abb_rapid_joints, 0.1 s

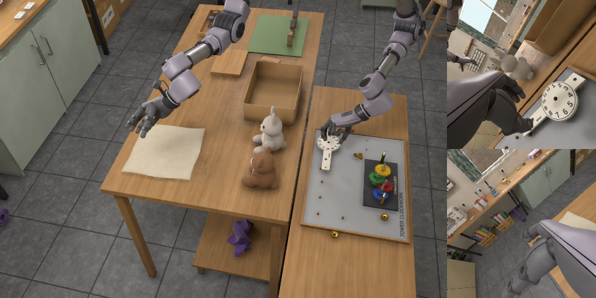R joints 48 -1 53 140 68 -34, 774 -276 354, 87 -8 -49, -31 -86 -40, 96, tips 15 -12 123, 26 105 124, 5 106 125, -16 106 122, -40 102 103. L joints -33 11 113 56 -51 -95, 261 199 98, 37 -5 -93, -30 94 -17, 43, tips 15 -18 125, 23 -76 126, 5 -76 125, -11 -40 66, -27 -38 59. Torso joints 675. Base. Camera 1383 535 1305, -53 -41 -74, -55 83 -6
T_ROB_R: MoveAbsJ [48.1,-1.3,53.0,139.7,68.5,-34.2], vmax, fine, tool0;
T_ROB_R: g_MoveTo 96.0;
T_ROB_R: Set_thumb [15.0,-12.1,123.1];
T_ROB_R: Set_index [25.9,105.4,124.4];
T_ROB_R: Set_middle [5.0,106.3,125.3];
T_ROB_R: Set_ring [-16.1,106.2,121.7];
T_ROB_R: Set_little [-39.7,102.0,103.2];
T_ROB_L: MoveAbsJ [-33.4,10.6,113.0,56.1,-51.1,-94.7], vmax, fine, tool0;
T_ROB_L: g_MoveTo 43.2;
T_ROB_L: Set_thumb [14.8,-18.0,124.7];
T_ROB_L: Set_index [23.1,-76.2,125.7];
T_ROB_L: Set_middle [5.0,-76.1,125.4];
T_ROB_L: Set_ring [-11.3,-40.0,65.7];
T_ROB_L: Set_little [-27.1,-37.7,59.3];
Set_torso [675.0];
Set_base [0.0,0.0,0.0];

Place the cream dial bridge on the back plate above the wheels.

T_ROB_R: Set_thumb [15.0,-12.0,123.1];
T_ROB_L: MoveAbsJ [-33.0,10.1,112.7,55.0,-51.7,-93.7], vmax, fine, tool0;
T_ROB_L: g_MoveTo 43.5;
T_ROB_L: Set_thumb [14.9,-18.0,124.5];
T_ROB_L: Set_index [23.2,-75.9,125.6];
T_ROB_L: Set_middle [5.0,-75.9,125.3];
T_ROB_L: Set_ring [-11.4,-40.1,65.4];
T_ROB_L: Set_little [-27.2,-37.6,59.0];
Set_base [0.2,-0.1,0.0];
